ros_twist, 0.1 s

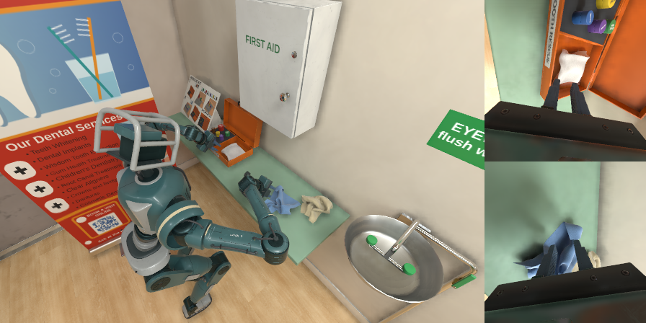R 494 -186 64, 67 -2 -74, 74 10 67, 33. L 441 229 107, 64 0 -77, 77 1 64, 22. Base. Camera -4 -684 935, 41 60 -69, 81 -59 -4

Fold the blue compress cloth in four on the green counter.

right_twist: {linear: {x: 0.021, y: 0.019, z: -0.033}, angular: {x: 0.20, y: -0.12, z: -0.19}}
right_gripper: {position: 0.033}
left_twist: {linear: {x: 0.000, y: 0.000, z: 0.000}, angular: {x: 0.00, y: 0.00, z: 0.00}}
left_gripper: {position: 0.022}
cmd_vel: {linear: {x: 0.000, y: 0.000}, angular: {z: 0.00}}
